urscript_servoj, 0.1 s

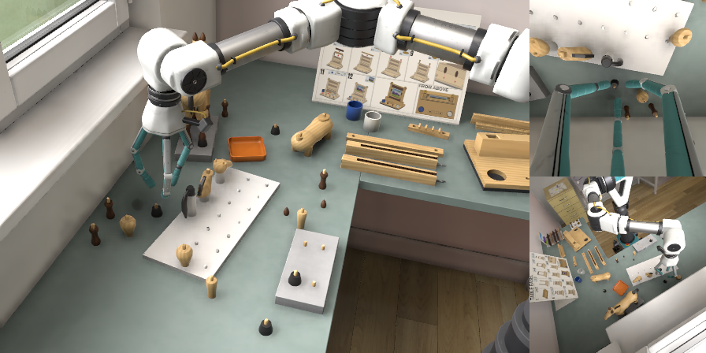R joints 103 20 -102 71 95 -79 -10, 762 -96 830, 8 1 -100, 49 87 4, 34, tips 0 -23 200, 20 12 200, -21 12 200. Torso joints 248. Base. Camera 366 727 1535, 17 -78 -60, -97 -25 5
servoj([1.8002, 0.3448, -1.7831, 1.2336, 1.6564, -1.3760, -0.1765])
rq_move(206)
set_thumb([0.000, -0.023, 0.200])
set_index([0.020, 0.012, 0.200])
set_middle([-0.021, 0.012, 0.200])
set_torso([0.248])
set_base([0.000, 0.000, 0.0000])

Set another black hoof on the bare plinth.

servoj([1.7450, 0.3082, -1.8214, 1.1382, 1.6263, -1.2992, -0.2254])
set_base([0.000, 0.000, -0.0001])
